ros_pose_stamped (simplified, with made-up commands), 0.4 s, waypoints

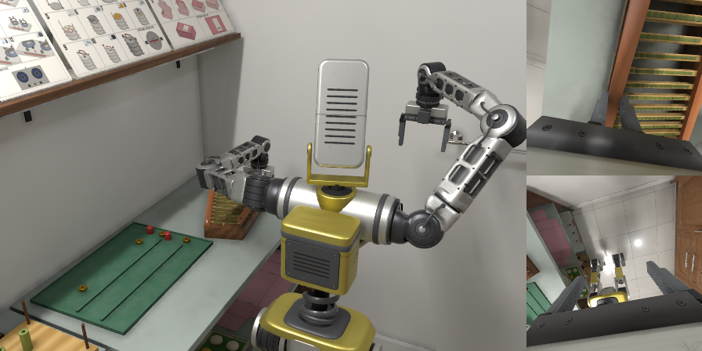R 376 -148 434, 0 0 -100, 0 -100 0, 110. L 478 454 90, -1 7 -100, -15 99 8, 21. Base. Camera -1030 -328 960, 81 41 -42, 44 -90 -1
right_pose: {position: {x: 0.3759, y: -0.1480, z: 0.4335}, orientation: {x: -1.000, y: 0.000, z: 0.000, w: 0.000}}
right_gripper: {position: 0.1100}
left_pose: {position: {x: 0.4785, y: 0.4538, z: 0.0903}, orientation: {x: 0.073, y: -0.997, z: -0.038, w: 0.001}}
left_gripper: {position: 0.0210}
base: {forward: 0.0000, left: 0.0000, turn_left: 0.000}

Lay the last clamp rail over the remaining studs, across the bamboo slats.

left_pose: {position: {x: 0.4786, y: 0.4541, z: 0.0815}, orientation: {x: 0.073, y: -0.997, z: -0.038, w: 0.001}}
left_gripper: {position: 0.0000}
base: {forward: 0.0002, left: 0.0000, turn_left: 0.000}
